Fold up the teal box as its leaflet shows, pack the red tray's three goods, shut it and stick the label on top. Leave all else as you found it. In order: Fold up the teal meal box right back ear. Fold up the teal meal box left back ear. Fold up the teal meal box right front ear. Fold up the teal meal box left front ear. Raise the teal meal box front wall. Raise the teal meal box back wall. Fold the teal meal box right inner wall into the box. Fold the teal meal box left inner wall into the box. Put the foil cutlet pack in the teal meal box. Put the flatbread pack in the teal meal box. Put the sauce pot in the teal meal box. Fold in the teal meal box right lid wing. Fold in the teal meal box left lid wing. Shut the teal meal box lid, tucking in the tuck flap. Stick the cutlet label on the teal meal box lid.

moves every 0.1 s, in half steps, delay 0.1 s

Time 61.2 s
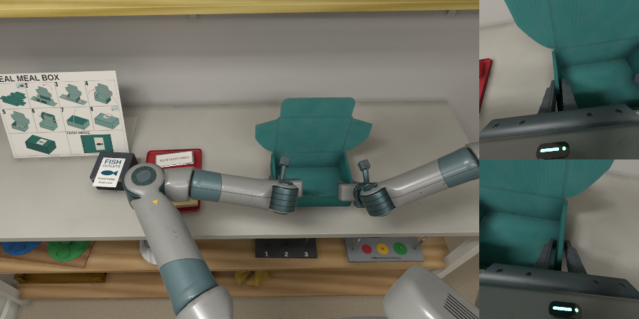C552 R587732406500574567600501500030e658637362 L528726406502572569600498499015e442670363

R503428488476502498500 L494508499
R499404483470500500500
R488394479464498503500 L494506499
R474402482461498505500e500424457
R447430493459496509500e476456486
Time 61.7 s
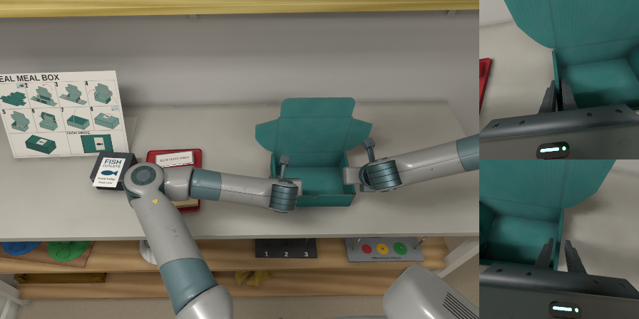C552 R587717403500585552600500499030e661624354 L528726406502573568600498499014e442669363

R422460504460496513500e458488515
R403484512459496516500
R395494515458496517470
R394496516459496519500 L497506500498500504490
R395496515459496519500
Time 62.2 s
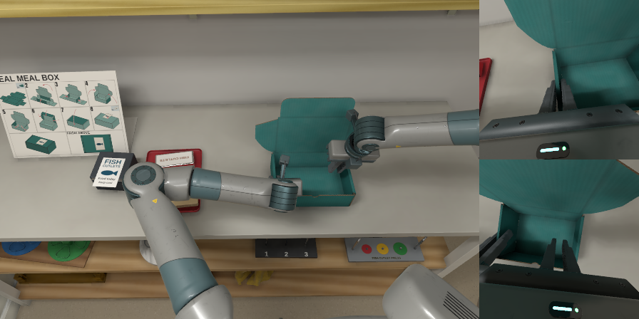C552 R571710405491596526600509501001e654620356 L528726406502574568600498499012e442669363

R395498515461496518500 L499506498497500502497
R395500515463496518500e418560551 L499506498498500501500
R389504517474496512500e405548543
R385506518486498508500e394536536
R381510519e385528528
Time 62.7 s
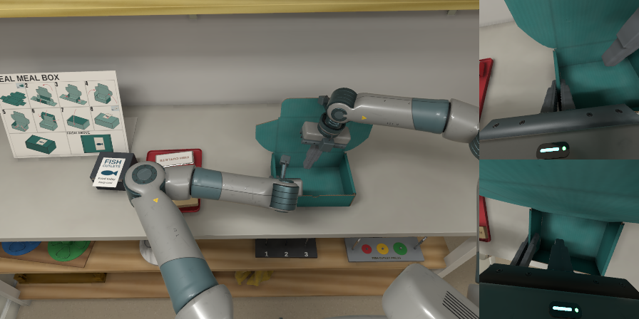C552 R550710408480598501598520500000e639631366 L527726406501574568600500499009e443669363

R382512518
R398512516
R420508511
R452504507
hold
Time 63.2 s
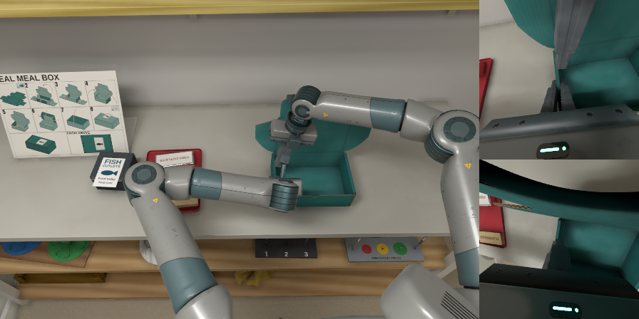C552 R529713412480598500598520500000e618636370 L527726406501574568600499499009e443669363

hold
hold
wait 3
R505498496
hold
R505498496
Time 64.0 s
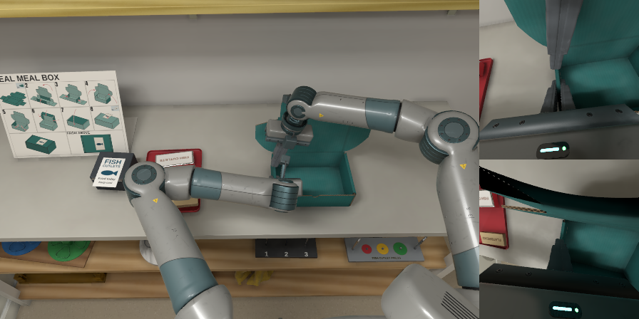C552 R527713412479598500598521500000e615636371 L527726406501574568600499499009e443669363

hold
hold
R502508499
R503518500
R503524500
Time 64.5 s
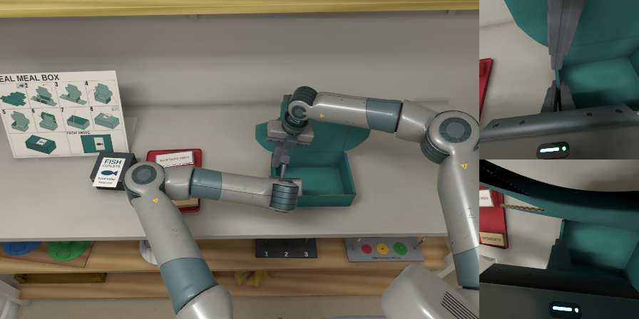C552 R527713412479598500598521500000e615636371 L527726406501574568600499499009e443669363

R503526500
R503524500 L499508498
R502522499 L499510498
R502528499 L500514500
R502534499 L500518500
